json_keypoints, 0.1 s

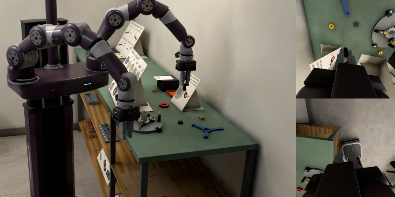R 514 50 117, 0 0 -100, -1 -100 0, 21. L 282 569 188, 0 1 -100, -38 -93 -2, 14. Base. Camera 1616 -700 756, -74 58 -34, 60 80 4
{"right": {"points": [513.2, 50.4, 236.7, 514.0, 70.8, 116.7, 513.7, 29.8, 116.7]}, "left": {"points": [281.8, 566.7, 307.9, 275.9, 552.7, 187.7, 288.9, 584.4, 188.2]}, "base": [0.0, 0.0, 0.000]}

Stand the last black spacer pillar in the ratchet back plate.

{"right": {"points": [512.9, 50.5, 236.8, 513.8, 70.9, 116.8, 513.5, 29.9, 116.9]}, "left": {"points": [288.8, 504.8, 296.5, 283.1, 492.1, 176.4, 295.4, 518.8, 176.7]}, "base": [0.0, -0.1, 0.000]}
